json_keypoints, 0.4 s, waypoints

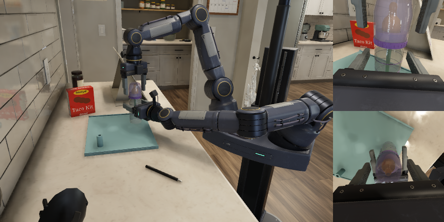R 353 -472 165, 0 1 -100, -98 20 0, 84. L 352 -481 97, -18 -98 0, -98 18 0, 84. Base. Camera 1103 220 480, -76 -53 -38, -58 82 3
{"right": {"points": [353.2, -473.1, 284.9, 404.1, -482.3, 164.9, 302.7, -461.1, 164.9]}, "left": {"points": [373.2, -362.8, 97.2, 300.6, -471.5, 96.7, 402.8, -490.1, 96.9]}, "base": [0.0, 0.0, 0.000]}

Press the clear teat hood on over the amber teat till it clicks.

{"right": {"points": [350.4, -470.9, 351.6, 401.3, -479.9, 231.6, 299.9, -458.8, 231.7]}, "left": {"points": [377.8, -338.1, 97.9, 305.2, -446.9, 97.4, 407.4, -465.5, 97.7]}}
